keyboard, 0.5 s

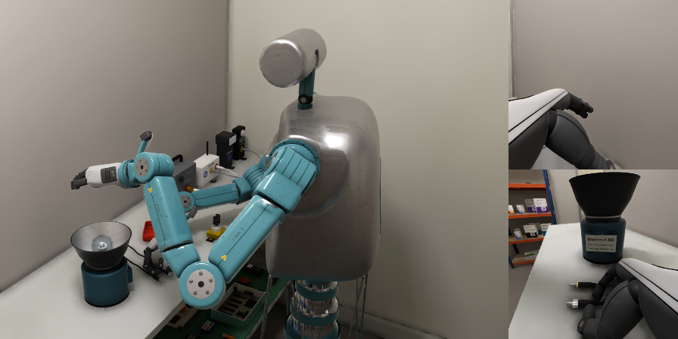R -223 880 1214, 31 74 -60, -89 0 -46, 7, tips 18 31 106, 18 63 107, 6 43 74. L -362 564 1166, -29 55 79, 94 1 34, 96, tips 15 12 123, 21 -106 124, 4 -106 125. Base. Camera 878, 1 41 91, 100 -4 0

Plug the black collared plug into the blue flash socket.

R> s1
